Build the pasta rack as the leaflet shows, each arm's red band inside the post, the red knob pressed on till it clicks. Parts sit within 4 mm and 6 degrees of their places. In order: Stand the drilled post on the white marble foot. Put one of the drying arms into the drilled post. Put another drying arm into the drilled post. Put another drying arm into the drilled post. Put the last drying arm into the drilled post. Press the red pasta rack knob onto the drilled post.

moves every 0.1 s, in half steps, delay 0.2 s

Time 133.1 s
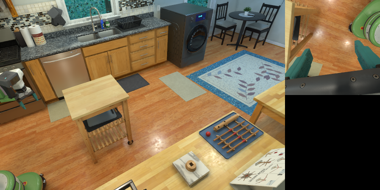C539 R280713494502600500452501412094e197666484

hold
R500496500
R500486500e500486500
R500472500e500472500
R500460500e500462500
R500452500e500458500
R500448500e500454500
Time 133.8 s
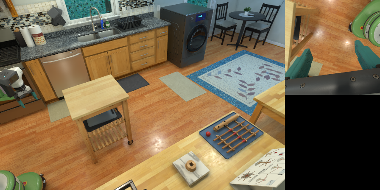C539 R280707494502600500452501412094e197660484

R499454499e500456500
R499456499e500456500
R500454500e500454500
R500456500e500454500
R501456499e500454500
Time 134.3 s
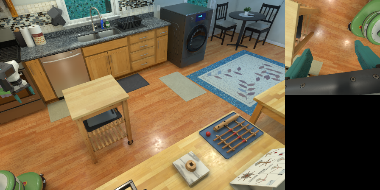C539 R280695494502600500452501412094e197650484

R501454499e500456500
R500458500e500460500
R500462500e500462500
R500462500e500462500
R500462500e500462500
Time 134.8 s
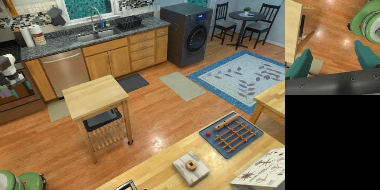C539 R280683494502600500452501412094e197636484

R500468500e500464500
R500478500e499472501
hold
hold
hold
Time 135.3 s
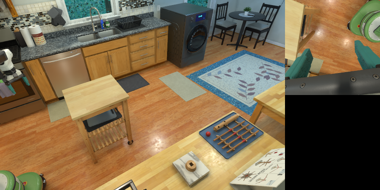C539 R280676494502600500452501412094e197629484

hold
hold
hold
B503500500
B509499499
B516497499
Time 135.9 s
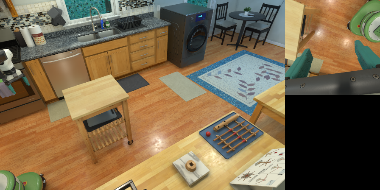C539 R280676494502600500452501412094e197629484

R501498499 B522497499
B526496498
B531495498
B536495498
B539495497
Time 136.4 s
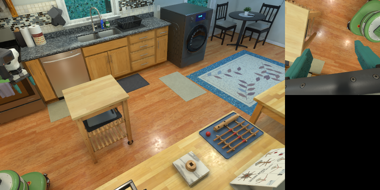C539 R292676494502600500451501413094e208628485

B540494497
B541494497
B542494497
B541494497
B538494497
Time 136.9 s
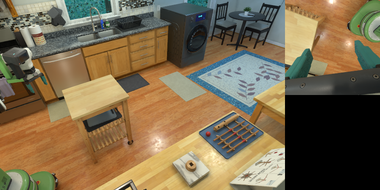C539 R318676494502600500450501413094e235628486

B535495498
B532496498
B527496498
B521497499
B515498499
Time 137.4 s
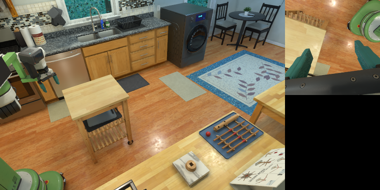C539 R337676494502600500449501414094e252628486

B509499499
hold
B505499500
B511499500
B517500499
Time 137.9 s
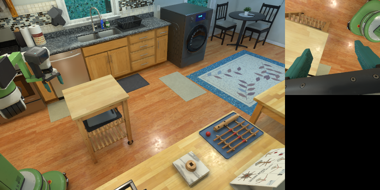C539 R343675493502600500449501414094e260628486

B523500499
R500500500 B527499500
B532499499
B536499498
B539499499
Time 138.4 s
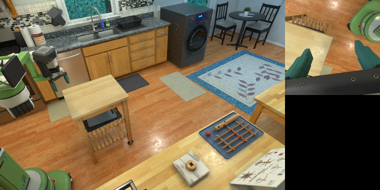C539 R357676495502600500449502414094e274629488

B541499499
B542499498
B542499499
B540499499
B538499498
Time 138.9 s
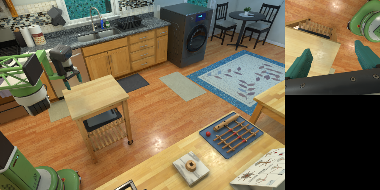C539 R380676498502600500449501414094e297629491

B535499499
B530499499
B525499499
B519500500
B513500500
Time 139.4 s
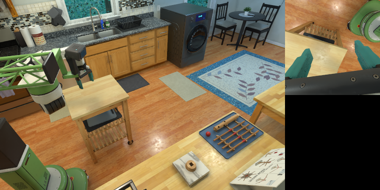C539 R399676500502600500448501415094e316628493

B507500499
B504500500
B507501500
B512503500
B518504501
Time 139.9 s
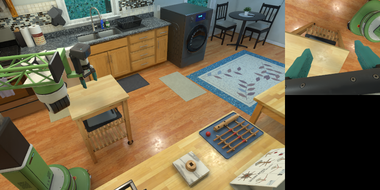C539 R403676500502600500448501414094e320628494

B524505501
B529506501
B534507501
B537508502
B539508502
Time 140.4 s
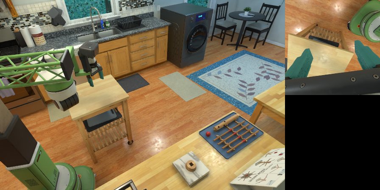C539 R415676505502600500448501414094e331629498

B541508501
B542509501
B541509502
B539508502
B537507501
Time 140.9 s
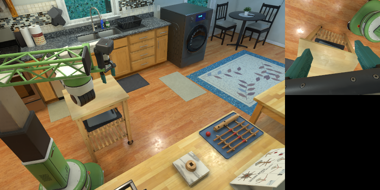C539 R439676515502600500449501414094e356628508

B533507501
B529506501
B524505501
B517503501
B511502500
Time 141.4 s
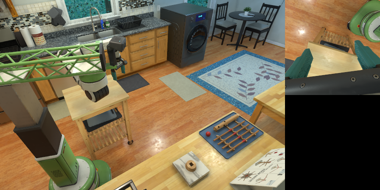C539 R455676522502600500449501414094e372628515

hold
B504501500
B509503501
B514505501
B520507502
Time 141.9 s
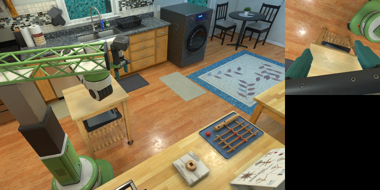C539 R458675524502600500449502414094e375628516

B525509503
B530511502
B534512503
B538513503
B540514503
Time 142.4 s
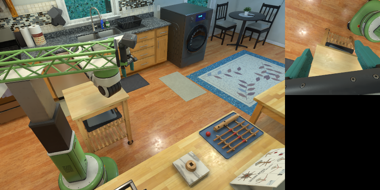C539 R472676533502600500450501413094e389629525

B541515504
B542515504
B541514503
B539514503
B536513503
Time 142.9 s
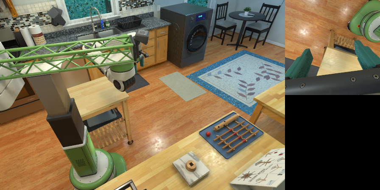C539 R490676545502600500451501413094e406628535

B533511503
B529510503
B523508502
B517506501
B511504501
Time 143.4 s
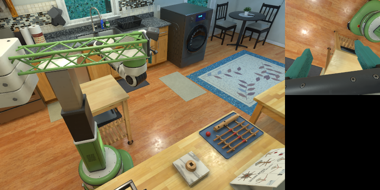C539 R506676556502600500452501412094e422628545

B505502500
B504501500
B508502501
B514504501
B519506501
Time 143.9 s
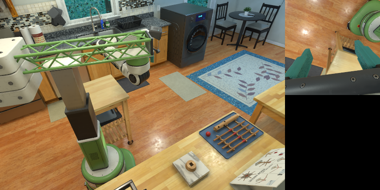C539 R510676559502600500453501412094e427628549

B524508502
B529510502
B534511502
B537511502
B539512502
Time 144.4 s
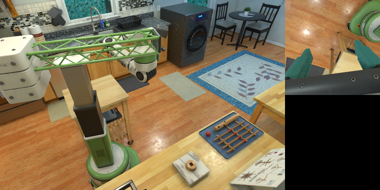C539 R522676567502600500453501412094e438629555

B542513503
B543514503
B542513502
B540512503
B538512503
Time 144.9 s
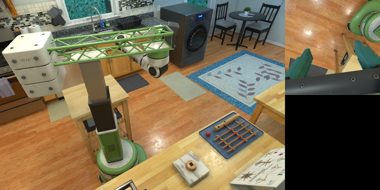C539 R542676580502600500454501411094e458629567

B535512502
B532510502
B527508502
B522507501
B516505501
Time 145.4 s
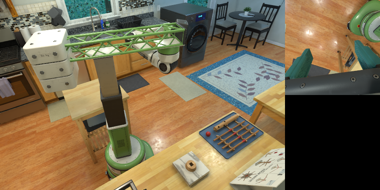C539 R560676592502600500455501411094e478628579

B510503501
hold
B504501500
B508503500
B514504501
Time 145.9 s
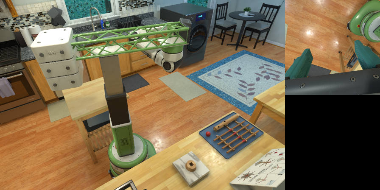C539 R564675595502600501455501411094e483628582

B520506501
B524507502
B529508502
B533510502
B537511503
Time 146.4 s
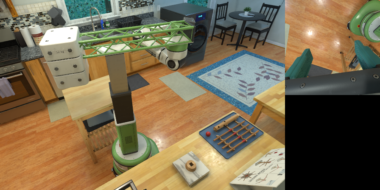C539 R573676601502600501455501410094e490629587

B540512503
B541512502
B542513502
B543513503
B542512503
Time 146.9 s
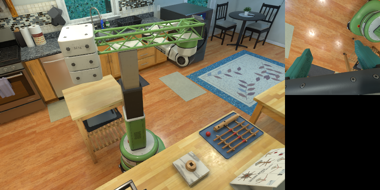C539 R592676613502600501456501410094e508629598

B539511502
B536511502
B533510503
B530508502
B525507501
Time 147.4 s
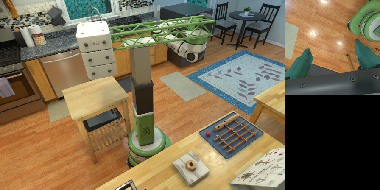C539 R611676626502600501457501410094e528628610

B519506501
B513504501
B507502501
hold
hold
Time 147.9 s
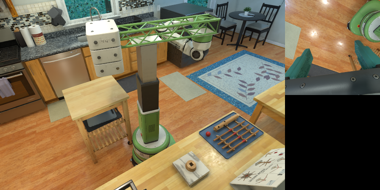C539 R620676632502600501458501409094e539628617

hold
hold
hold
R501508499499500499500
R503522500496502499500
R504542498493504499500
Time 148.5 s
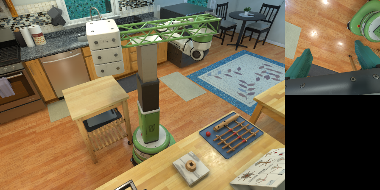C539 R620676632502600500458501409094e539628617

R507562496489504497500
R512584487483508498500
R516600480482510499500e512568522
R523612467480514498500e516578524
R526616456479518496500e522584521
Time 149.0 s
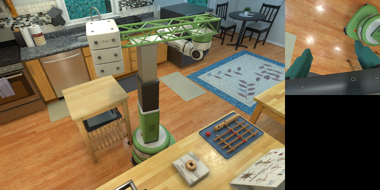C539 R623696630503599488452491413094e540643622

R531614444480520495500
R532610434482522496500
R532604426482526496500
R533596419484530496500
R533588413486534495500
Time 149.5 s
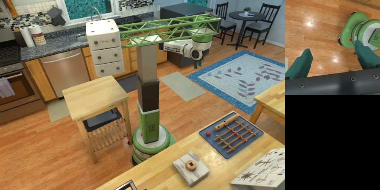C539 R630724616502595470437478425094e546663626

R535578409487540493500
R533564413491544492500e567554520
R534550424496548490500
R537526450501550490500
R540500478510550490500
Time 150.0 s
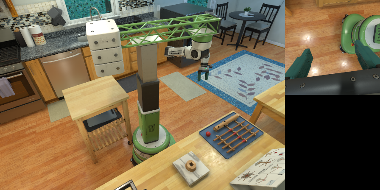C539 R640746591493591460411476460094e564684632

R550474509518548487500
R560454530524546484500
R566442532525544482500
R570440522524546484500
R571446510521548484500e594446529
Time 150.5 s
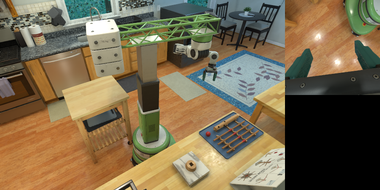C539 R653741592491597477401490497094e582681640

R572450497521548484500e595450522
R570454484518548484500e598458510
R570460473517550485500e598462505
R567468462515550487500e602468495
R565474452514550488500e602472489
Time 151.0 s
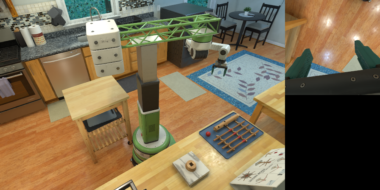C539 R674726591501600500411501545094e614665647

R561480442512552490500e601484481
R555486436511552491500e596496475
R549494428510552493500
R542500424510552493500
R536502421510554493500
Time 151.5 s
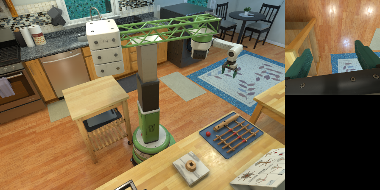C539 R689721577511599508439501579094e636662643

R532502420508554494500
R526502417510552496500e586484444
R519502416511552497500
R514500416511552497500
R508500419511552497500
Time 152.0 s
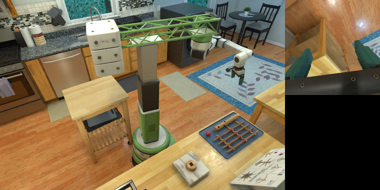C539 R698722555521597509485494599094e661660630

R502502419513552498500e568480432
R498502421514552497500
R491502422516552498500
R488502425516552498500
R486502428517552500500
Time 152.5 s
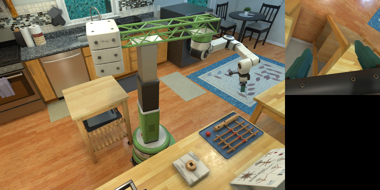C539 R699723533527596509533482593094e680655611

R480502431517552500464
R476502433518550501500e539482416
R474504434518550501500e535480414
R472506437518550501500
R469506440520550502500
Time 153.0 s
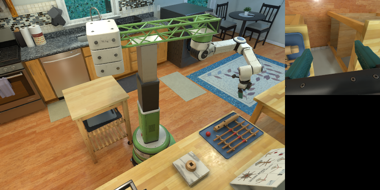C539 R693724512533594511575467558094e695650583

R466506440520550502500
R463508443521550501500
R462510447523548502500e508490405
R462510450523548502500e502490405
R459512453524548504500e498496410
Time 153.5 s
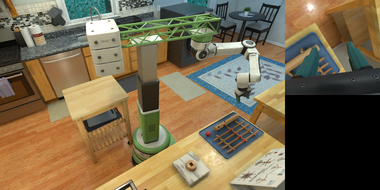C539 R685726497536592513591462515058e698649564

R456512456526548502500e492500410
R458512460526548502500e488498411
R458510463528546502500
R458508468531544499500
R460510473532542498500
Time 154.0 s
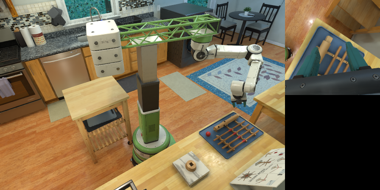C539 R673729484542589518586468460058e696647534

R463504478535540498500
R463500481538538498500e461484410
R467496485537534496500e452466408
R471492489534528494500e453474419
R477492495528522494500e457480435
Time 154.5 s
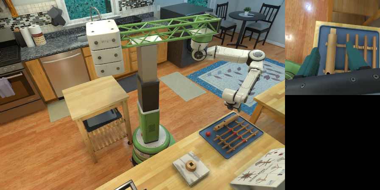C539 R663731479551581528565484426058e689647515

R483494498524516495500e462480447
R490492499517510497500e474484467
R493496499510506498500
hold
hold
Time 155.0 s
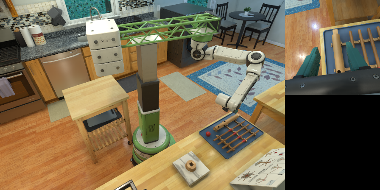C539 R659729478560571536552500414058e678641498

hold
R504510501
R511526503
R520548505500502500500
R524566506
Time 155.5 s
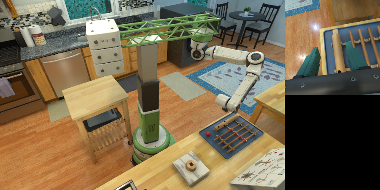C539 R659730478560571536551500414058e678642498

R527572506
R524568506e500538500
R516558504
R509546503
R507538501
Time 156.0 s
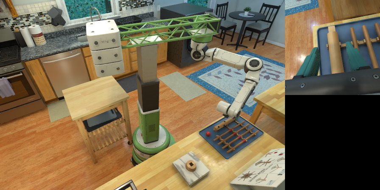C539 R666748479561571536551500414058e679652499

R503536500
R500530500
R500522500
hold
hold
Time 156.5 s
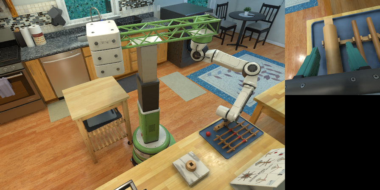C539 R667758480561571536551500414058e678661498

R500498500500502500460
R500500500500502500460
R500500500500500500460
hold
hold
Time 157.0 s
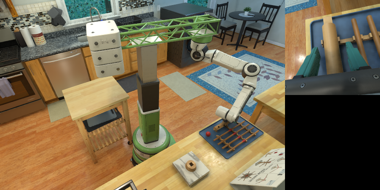C539 R667758480561571535550500413058e678661498

R500500500500500500460
R500500500500500500460
R500500500500500500467
hold
hold
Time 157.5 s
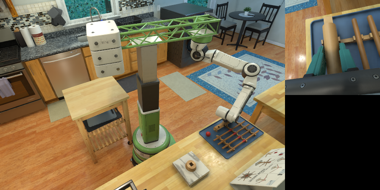C539 R667758480561571536550500413032e678661498

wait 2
R499484499
R494468497499500501500
R484448488496500507500
R470436477492498514500
R452442463486498523500e512454511
R440458456482500527500
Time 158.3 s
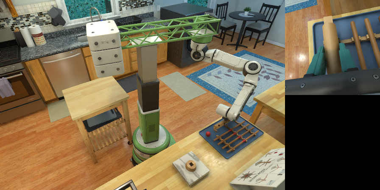C539 R665752478559573535550500413031e679657499

R435468452482500530500
R435472449481498532500
R434476448481498532500e506500508
R432478449481498532500e507502507
R432480449481500532500e507514510
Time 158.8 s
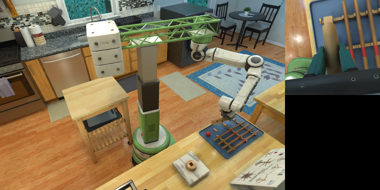C539 R650740467538590523551500414031e682650502

R434482451481500532500e507518510
R434482451480498533500e503522508
R434482448480498533500e504526507
R434484448481500532500e502530504
R434486451481500532500e499536501
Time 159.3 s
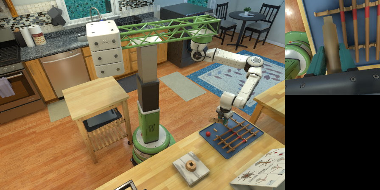C539 R631735453510599506552500415031e683654504

R435482449480498533500
R434488451480498533500
R435488449480498530500
R435490449480498530500e487544496
R435490449480498530500
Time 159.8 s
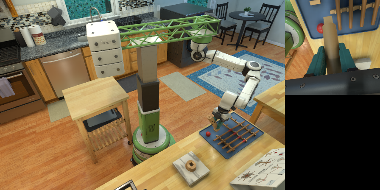C539 R613731439480597488553500415031e682664504

R434488451478500532500
R435488452480500533500
R439488453481498532500e479554499
R445490459484498526500
R457492467486500520500
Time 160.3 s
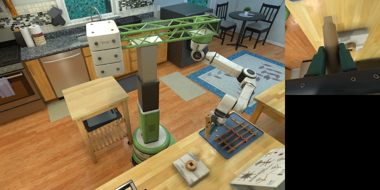C539 R596728425454584471554500416031e678678504

R468494478489500514500
R480496486493498510500
R491498495
R499498499499500501500
hold
